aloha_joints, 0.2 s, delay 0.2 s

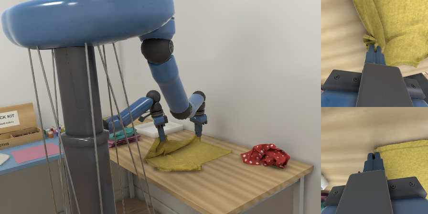R joints -5 34 61 5 -87 34, 662 -144 852, 14 10 -99, -46 -87 -15, 5. L joints -33 9 106 4 -108 -21, 427 -30 890, 6 -13 -99, -82 -57 2, 4. Torso joints 696. Base. Camera -900 -717 1368, 87 45 -20, 44 -89 -7
[-0.579, 0.163, 1.854, 0.075, -1.892, -0.358, 0.04, -0.090, 0.591, 1.072, 0.085, -1.514, 0.586, 0.05, 0.696, 0.000, 0.000, 0.000]

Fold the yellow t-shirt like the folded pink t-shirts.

[-0.495, 0.177, 1.764, 0.036, -1.873, -0.246, 0.00, -0.145, 0.671, 0.906, -0.003, -1.477, 0.635, 0.07, 0.696, 0.000, 0.000, 0.000]
